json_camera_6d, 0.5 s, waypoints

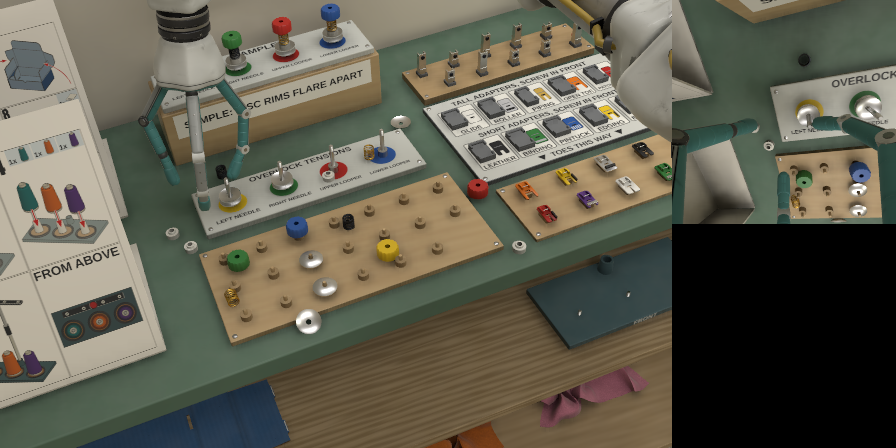R -173 -53 1035, 1 82 57, 94 19 -28, 74, tips 0 -41 199, 39 22 200, -39 22 200. Base. Camera 732, -9 -71 -70
{"arm": {"position": [-0.173, -0.053, 1.035], "rotation": [0.341, -0.536, 0.772, 0.940, 0.187, -0.285], "gripper": 0.074, "thumb": [0.000, -0.041, 0.199], "index": [0.039, 0.022, 0.200], "middle": [-0.039, 0.022, 0.200]}, "base": [0.000, 0.000, 0.000]}

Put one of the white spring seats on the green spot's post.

{"arm": {"position": [-0.110, -0.078, 1.043], "rotation": [0.556, -0.536, 0.635, 0.830, 0.320, -0.456], "gripper": 0.050, "thumb": [0.000, -0.024, 0.200], "index": [0.042, 0.024, 0.200], "middle": [-0.018, 0.010, 0.200]}, "base": [0.000, 0.000, 0.000]}
